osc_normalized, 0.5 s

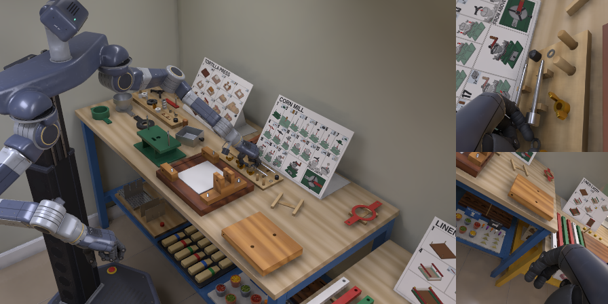R 391 -374 207, 0 0 -100, 71 71 0, 44, tips 15 17 124, 24 77 125, 6 77 126, -10 40 66, -21 39 59. L 526 490 10, -2 22 -97, -98 -19 -2, 2, tips 18 -33 106, 18 -58 108, 7 -44 67, -9 -40 60, -21 -39 54. Base. Camera 1046 -1105 1172, -31 78 -54, 93 37 1

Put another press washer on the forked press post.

[0.000, 0.000, 0.000, 0.000, 0.000, 0.000, 0.08, 0.000, 0.000, 0.000, 0.000, 0.000, 0.000, 0.000, 0.000, 0.000, 0.000, 0.000, 0.000, 0.000, 0.000, 0.000, -0.004, -0.040, 0.323, 0.000, 0.002, -0.105, 0.99, 0.006, -0.012, -0.004, 0.006, 0.003, -0.002, 0.000, -0.007, -0.007, -0.006, -0.017, -0.008, -0.002, -0.007, -0.011, 0.000, 0.000, 0.000]
